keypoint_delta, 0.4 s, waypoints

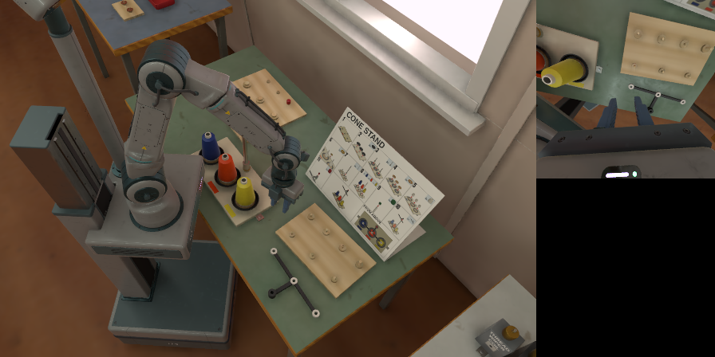R 33 1027 630, -5 100 -7, 81 0 -58, 31. Base. Camera 1236, 0 82 58, 100 0 0

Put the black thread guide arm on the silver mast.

R507577364516501522499501503 B500500500
